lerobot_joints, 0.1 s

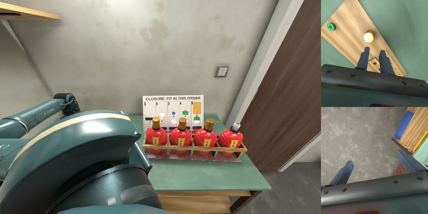R joints -23 125 33 115 -59 82 -140, 377 -299 344, 0 0 -100, 0 100 0, 110. L joints 98 145 -99 87 -96 85 -138, -41 685 146, 1 0 -100, -99 -16 -1, 25. Torso joints 444. Base. Head 56 32. Camera 79 74 593, 47 70 -54, 83 -56 0
{"right_j1.pos": -22.7, "right_j2.pos": 124.9, "right_j3.pos": 33.4, "right_j4.pos": 115.4, "right_j5.pos": -58.6, "right_j6.pos": 81.9, "right_j7.pos": -139.9, "right_grip.pos": 100, "left_j1.pos": 98.5, "left_j2.pos": 144.7, "left_j3.pos": -99.1, "left_j4.pos": 86.8, "left_j5.pos": -96.3, "left_j6.pos": 85.5, "left_j7.pos": -138.1, "left_grip.pos": 23, "t1.pos": 443.7, "forward.pos": 0.0, "left.pos": 0.0, "turn_left.pos": 0.0, "pan.pos": 56.0, "tilt.pos": 32.5}

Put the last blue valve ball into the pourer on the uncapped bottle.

{"right_j1.pos": -22.7, "right_j2.pos": 124.9, "right_j3.pos": 33.3, "right_j4.pos": 115.4, "right_j5.pos": -58.6, "right_j6.pos": 81.8, "right_j7.pos": -139.9, "right_grip.pos": 100, "left_j1.pos": 101.1, "left_j2.pos": 142.6, "left_j3.pos": -102.3, "left_j4.pos": 74.3, "left_j5.pos": -97.1, "left_j6.pos": 82.3, "left_j7.pos": -145.8, "left_grip.pos": 23, "t1.pos": 443.4, "forward.pos": -0.1, "left.pos": 0.0, "turn_left.pos": 0.0, "pan.pos": 55.9, "tilt.pos": 32.5}
